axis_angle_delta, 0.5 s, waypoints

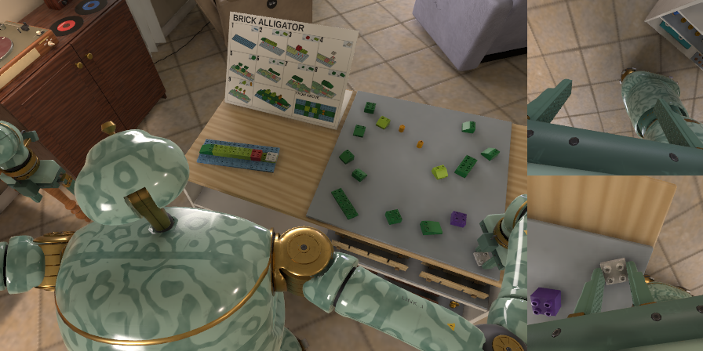R 251 -673 25, 1 -1 -100, -100 -8 -1, 31. L 335 353 197, 0 0 -100, 0 -100 0, 110. Base. Camera -67 -242 857, 56 11 -82, 5 -99 -11

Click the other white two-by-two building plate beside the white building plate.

right position: 2.9 4.9 4.7; rotation: 0.10 0.07 -0.99 1.8; gripper: 0.0
base: 0.0 0.0 0.0
